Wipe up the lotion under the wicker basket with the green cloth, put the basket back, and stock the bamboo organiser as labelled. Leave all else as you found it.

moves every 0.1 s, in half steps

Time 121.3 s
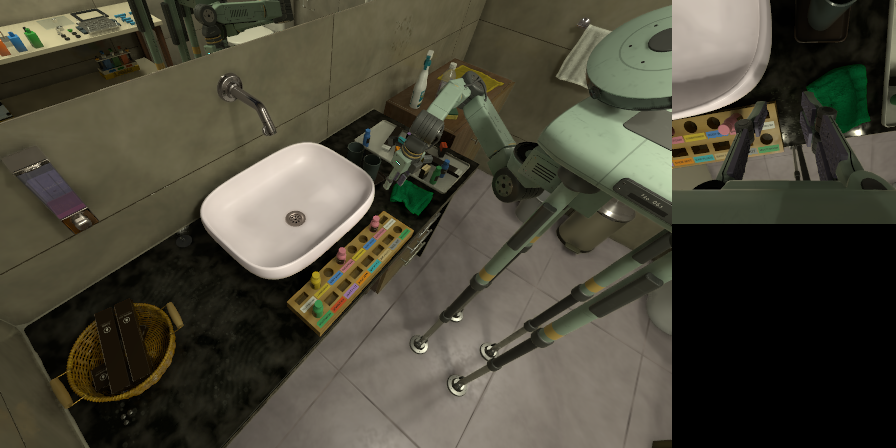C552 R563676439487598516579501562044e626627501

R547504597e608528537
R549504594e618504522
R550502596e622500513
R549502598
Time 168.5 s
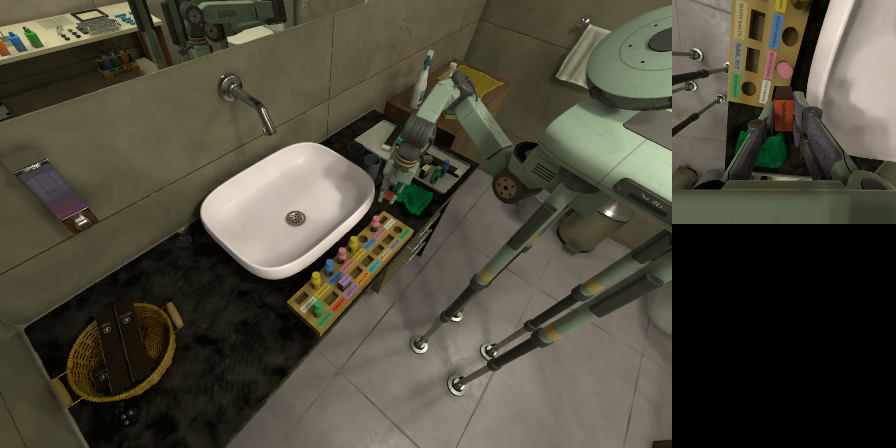C552 R553674415489599500412490547020e608623491

R445496406498510504500e404514431
R443498405498508504500e414506424
R445500406500508504500e429492420
R445498406499510506500
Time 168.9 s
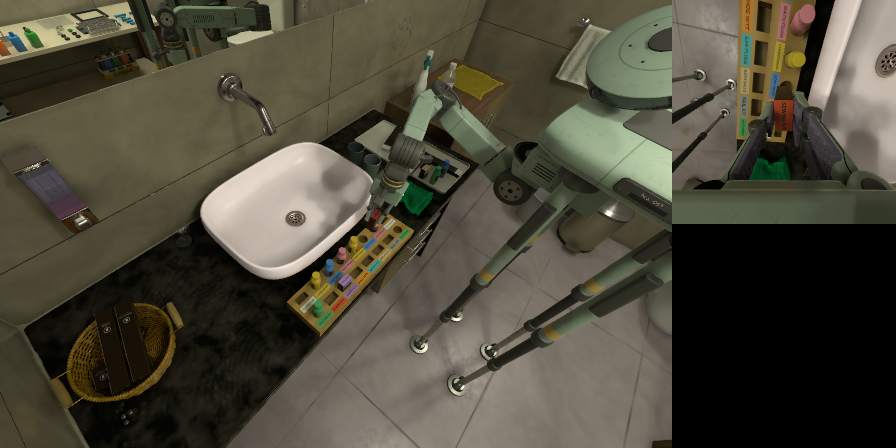C552 R543673396488599501416489552020e589624474

R444498403497510505500
R443498405497508505500
R441498404498508504500
R444500408498510504500
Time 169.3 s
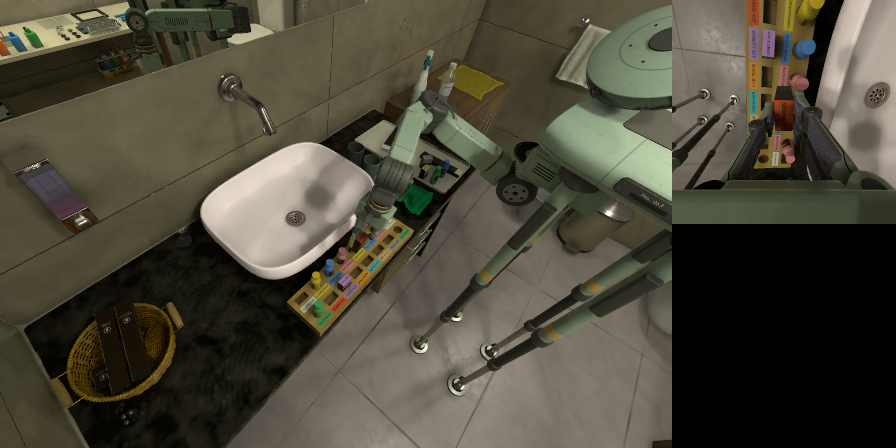C552 R529673373485599501420488559020e577622453

R444508408497512505500
R445518410498512508500
R451530420499508506500
R458540434498506504500
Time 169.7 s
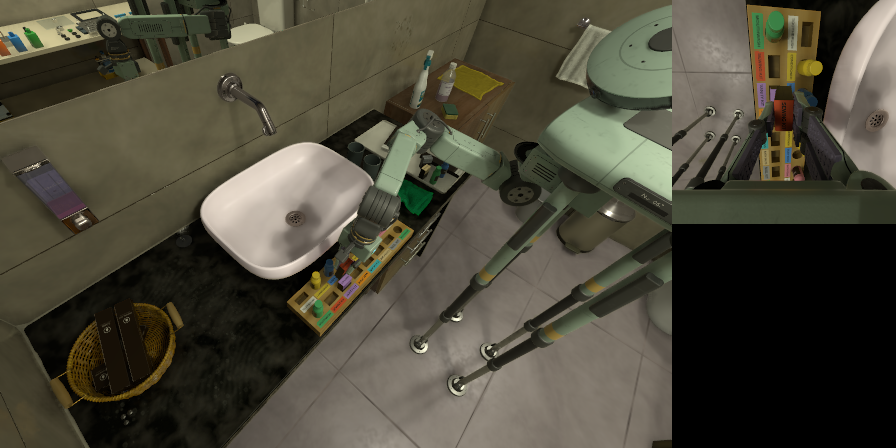C552 R518677353483598502426486565020e570625432

R467554452
R477564469
R487558485
R495544496
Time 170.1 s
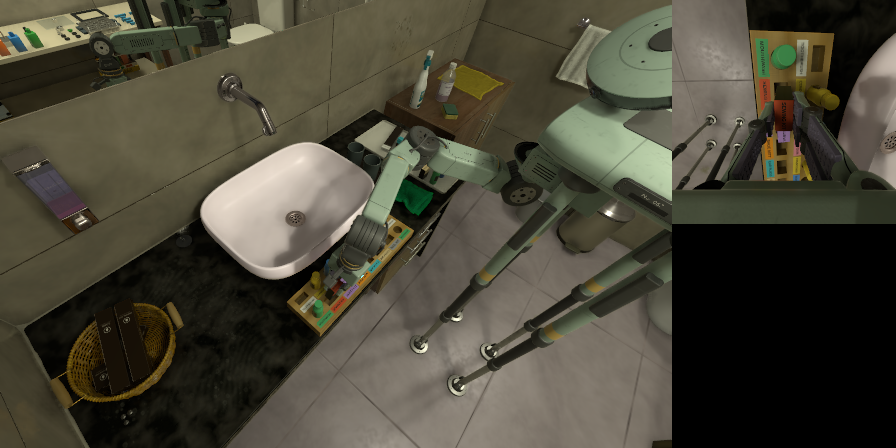C552 R513689345482598502427486567020e567632424

R499524502
hold
hold
hold
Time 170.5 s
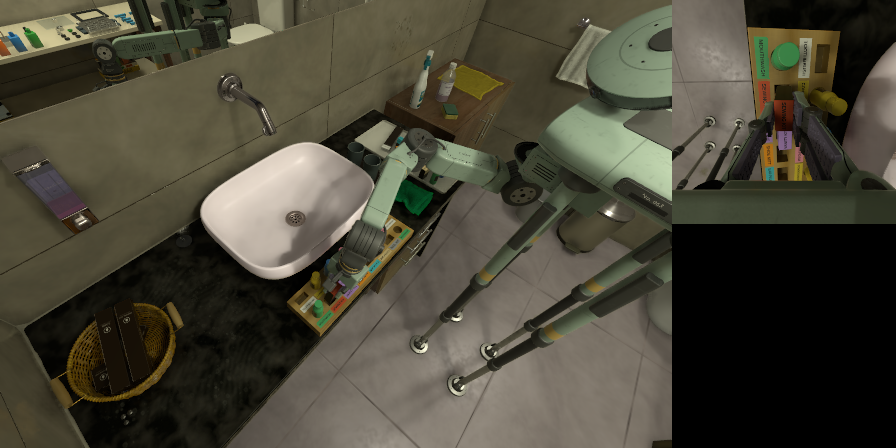C552 R513692345482598501427486567020e567633424

hold
R500500500
hold
hold
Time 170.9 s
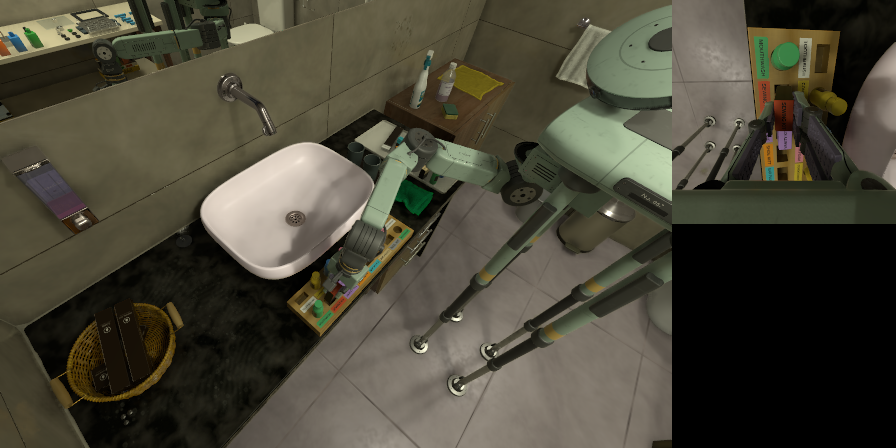C552 R513692345482598501427486567020e567633424

R500508500
R501516498
R503514499
R507508499
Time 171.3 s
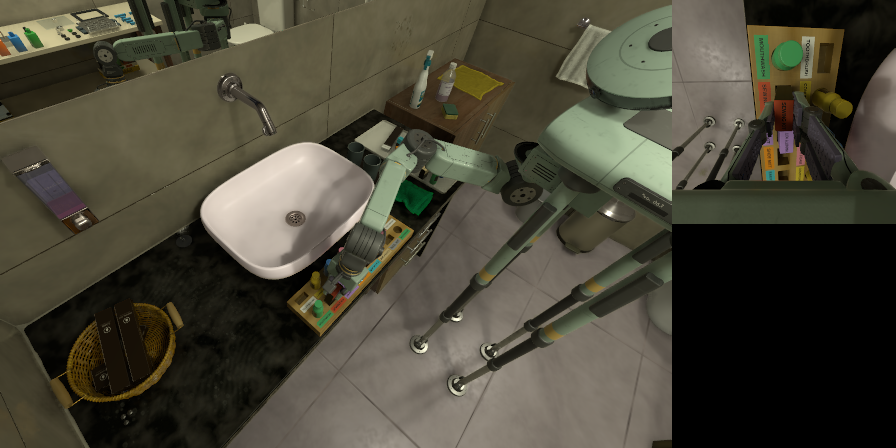C552 R513694345482598501427486567020e566634424

R506504501
R502506501
R495510502500500491500
R490512502499500479500
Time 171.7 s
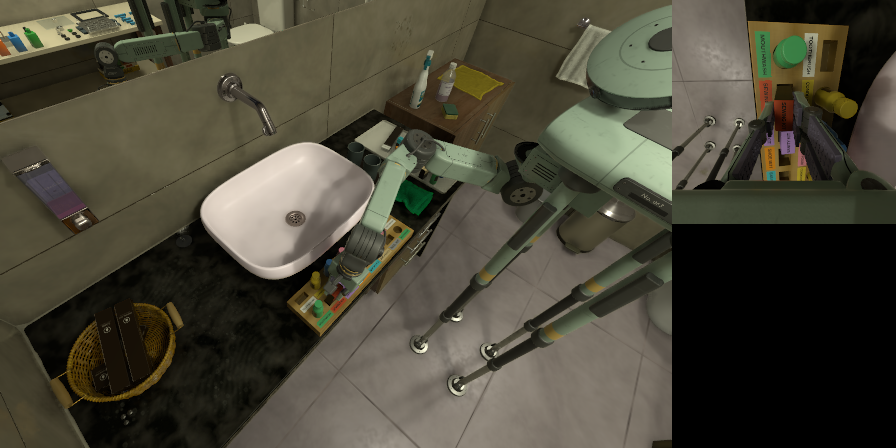C552 R514696345484599501426487567020e566635424

R487514500498500475500
R489516499499500478500
R494518499500500487500
R497516501
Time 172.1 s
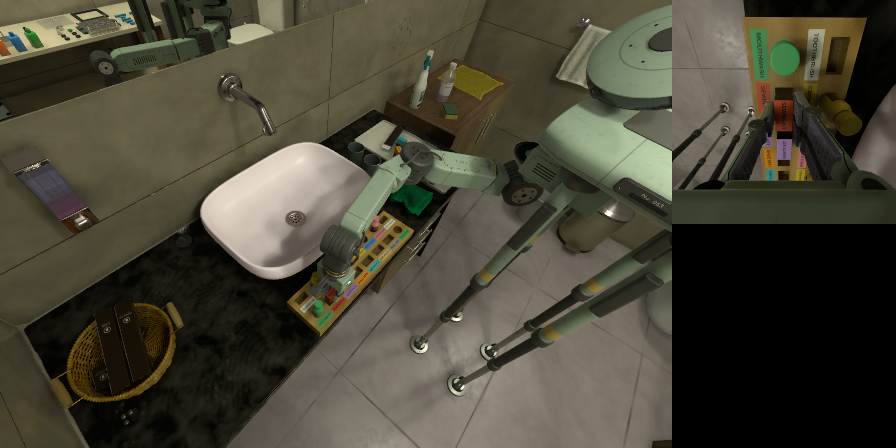C552 R511699345500600501426500567020e565640418

R500510500
hold
hold
R500500500500500500516
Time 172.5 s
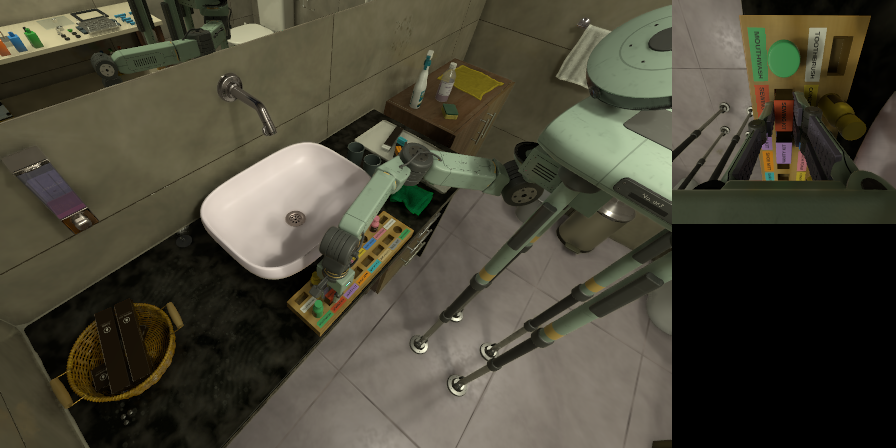C552 R511700345500600501425499567020e565641418

hold
hold
hold
hold
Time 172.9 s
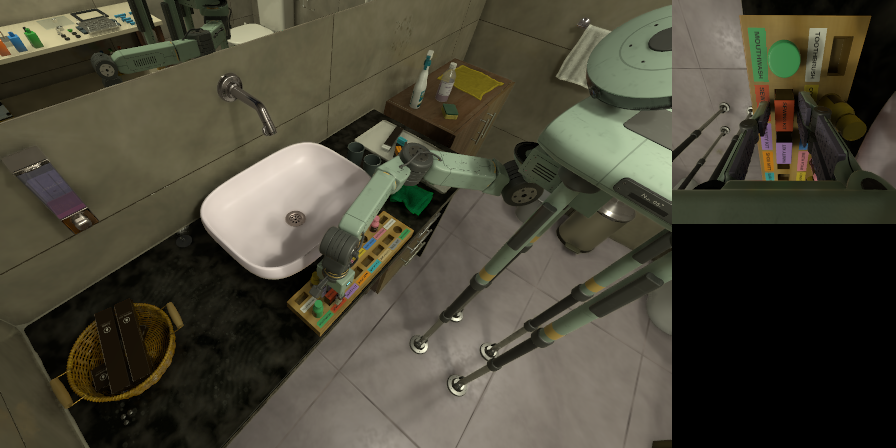C552 R511700345500600501425499567037e565641418

hold
hold
hold
R500484500
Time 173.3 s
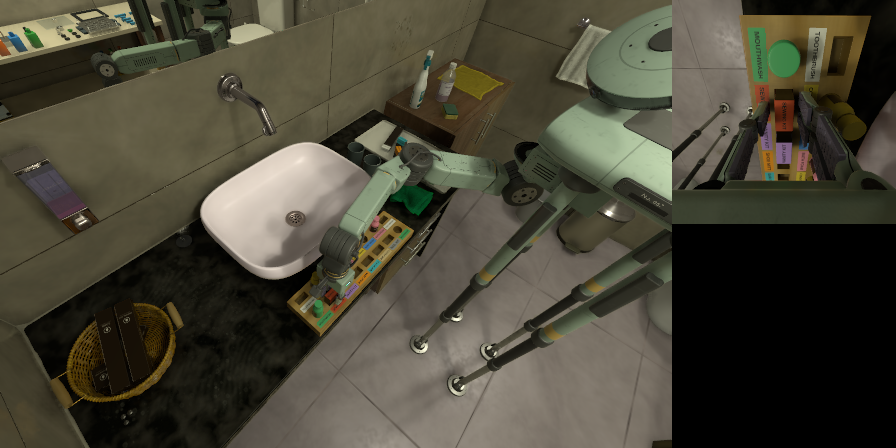C552 R511700345500600501425499567037e565641418

R501462503
R507434514
R514418531
R524420558500494500500
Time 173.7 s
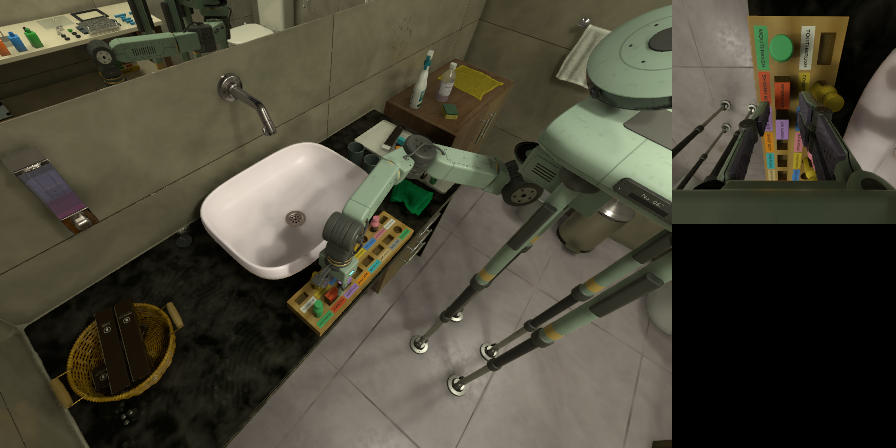C552 R513688349499600500426499567037e566634421

R532436577500488500500
R537458590499484497500
R544474600501482498500
R546486605501482498500
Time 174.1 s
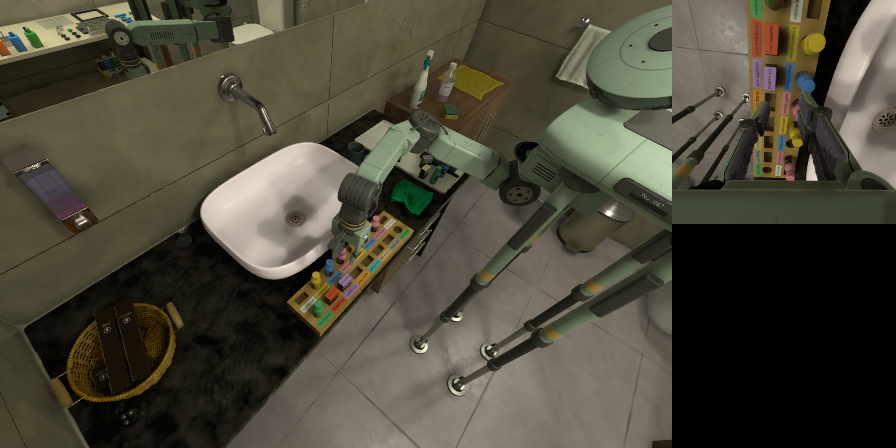C552 R521677367499600500419499558037e571628442

R544494604501484498500
R544500604501484498500
R546502605499484497500e548510600
R547500603499486497500e552514593
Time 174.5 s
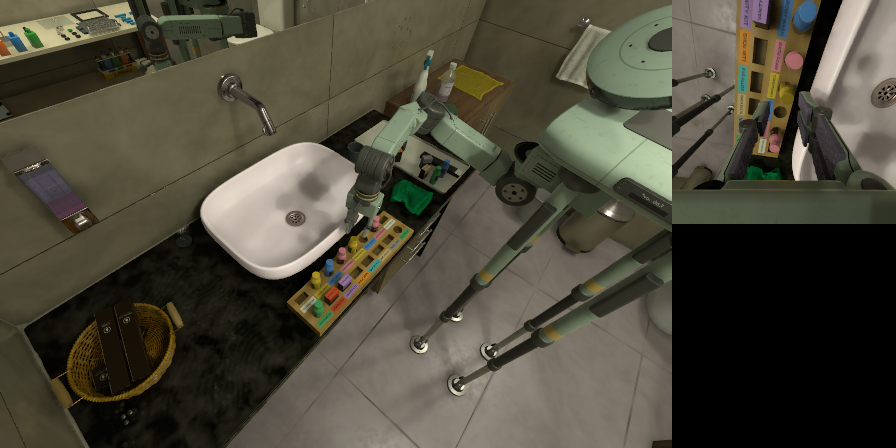C552 R529676386498600500413499549037e580627464

R546500605502486496500
R544500604501484498500
R546500605501484498500
R546500605501486498500
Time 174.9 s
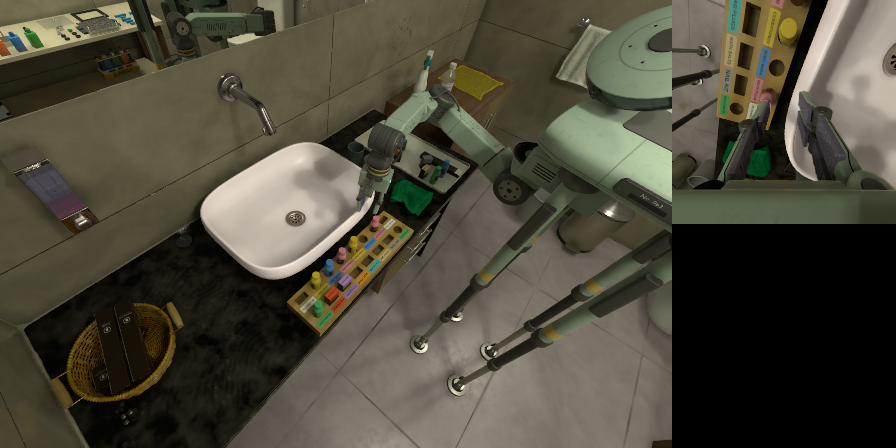C552 R539676409499600500408499539037e594630483

R546500605501484498500
R544502604501484498500
R544500604501484498500e588506557
R546500605501484498500e598492550
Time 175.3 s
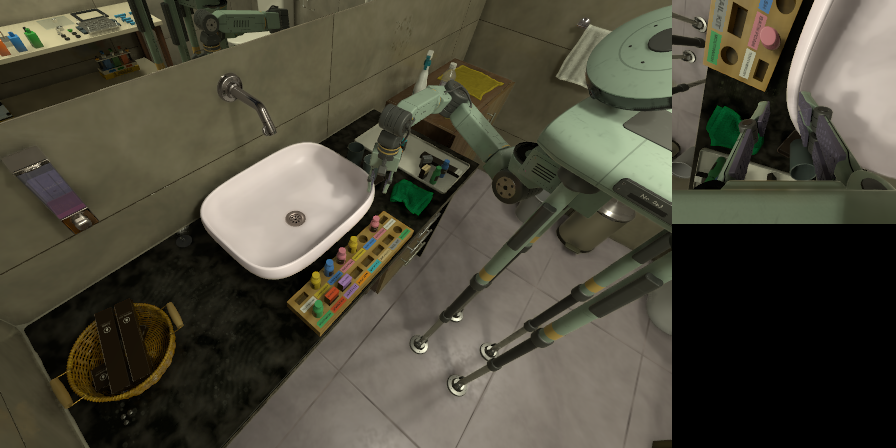C552 R550676434499600500404499527037e613633497

R546500601501486498500e593500541
R544500604501486498500e598496535
R542500604501486498500e598490526
R543498602501486498500e592500521
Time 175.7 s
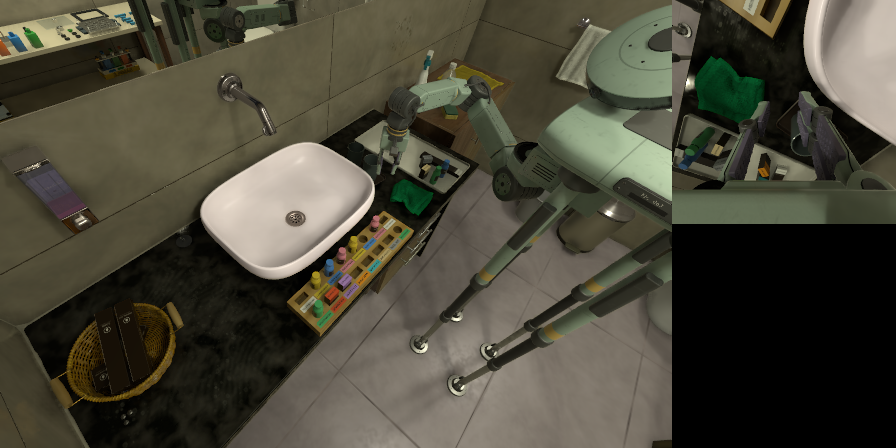C552 R558676454499600500402500518037e634631505

R545500603501484498500e586512518
R545500603500484500500e587494508
R545498603500486500500e585492502
R545500603503484499500e574504502
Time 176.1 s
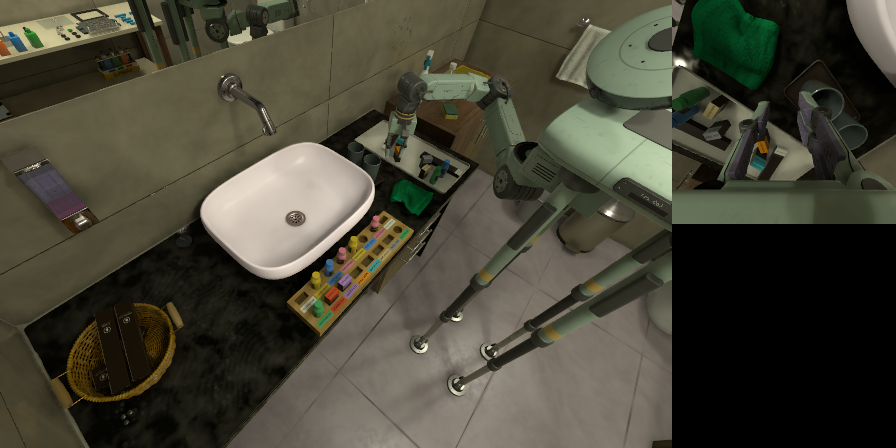C552 R568676476500600499400500506037e653632508

R545504603501482498500e569492495
R545506603500482500500e563492492
R544510600502482501500
R539526591503486499500
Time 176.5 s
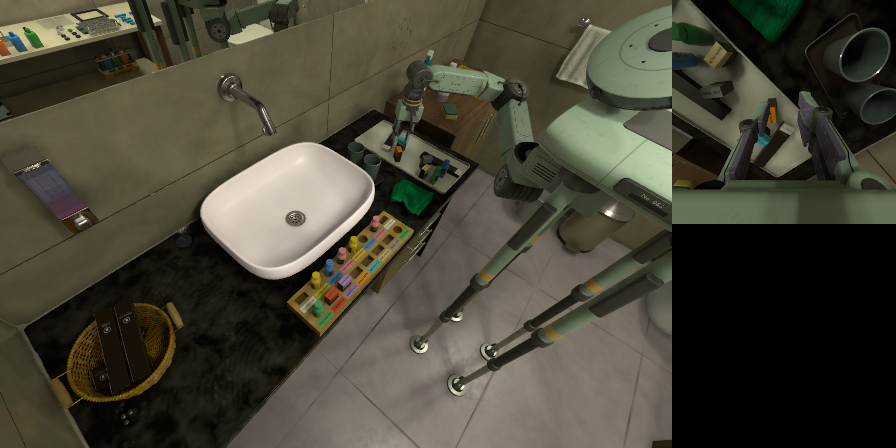C552 R579677501500600499400500492037e667633507

R533540580501492498500
R520540547500496500500
R509536519
R502522505
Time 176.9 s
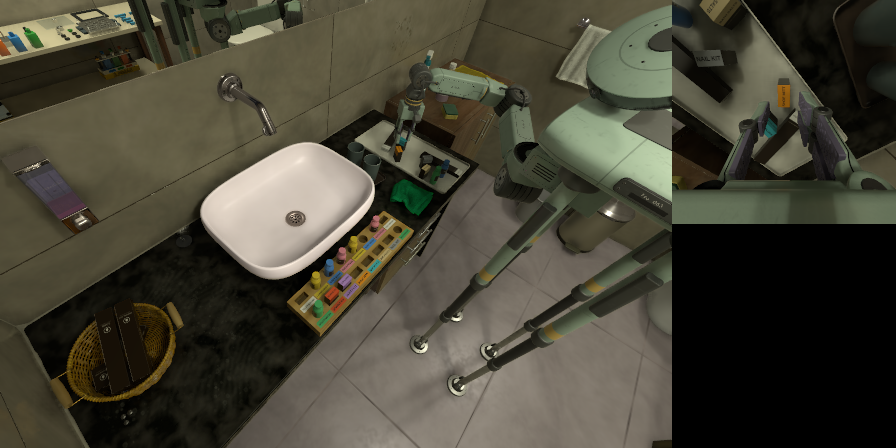C552 R584685512500600499401500488037e673639507

hold
hold
hold
hold
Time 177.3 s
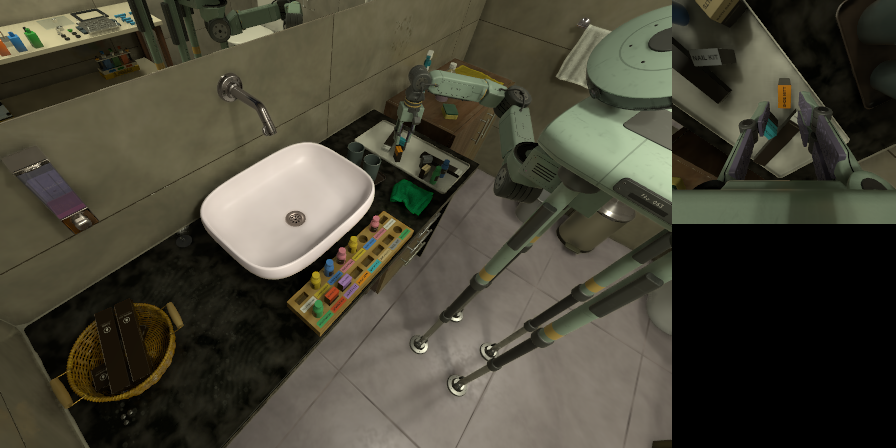C552 R584686513500600500401500488037e673639507

hold
R500500500
hold
hold
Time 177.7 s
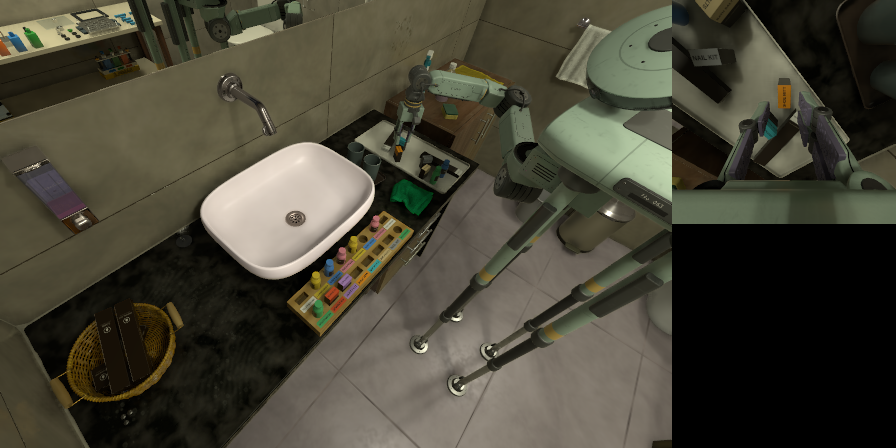C552 R584686513500600500401500488037e673639507

R500516500
R498534499
R498552499
R500562500
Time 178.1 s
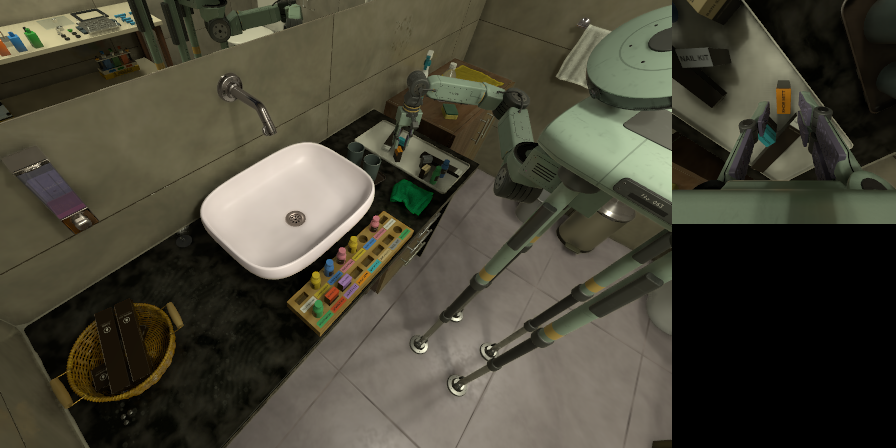C552 R583693512500600500401500488037e673642508

R500554500
R500542500
R500522500
hold
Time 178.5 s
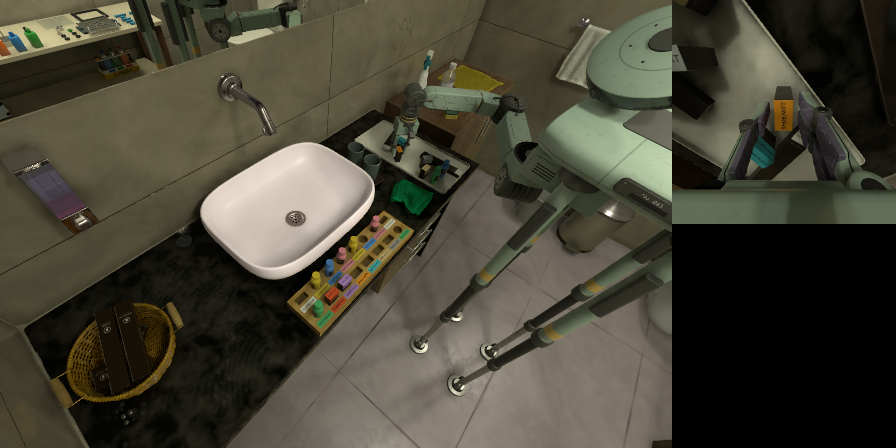C552 R583702513500600500401500488037e673647508

hold
R500500500500500500480
hold
hold
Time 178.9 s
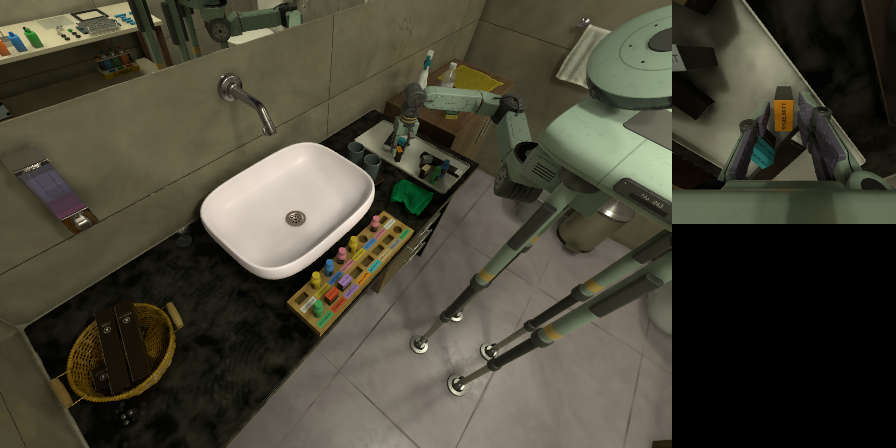C552 R583702513500600500401500488033e674647508

hold
hold
hold
hold
